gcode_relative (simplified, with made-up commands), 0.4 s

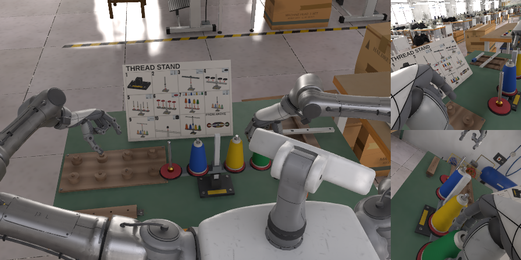R 552 -112 190, 0 1 -100, 28 96 1, 39, tips 14 22 134, 26 77 136, 7 77 135, -11 47 60. L 567 367 244, -17 -45 -87, -81 57 -14, 47, tips 12 -8 134, 16 -94 136, 7 -47 80, -11 -43 72. Base. Camera -358 210 1028, 76 -9 -64, -12 -99 -1

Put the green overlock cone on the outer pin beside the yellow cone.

T1 G91 G1 X-0.4 Y-1.1 Z27.0 A0.0 B0.0 C0.0 S52.6
T1 M100 (thumb) -1.4 -8.4 0.1
T1 M100 (index) -0.2 10.3 0.0
T1 M100 (middle) 0.1 8.9 0.1
T1 M100 (ring) 0.0 -1.1 4.0
T2 G91 G1 X0.0 Y0.0 Z0.0 A0.0 B0.0 C0.0 S46.5
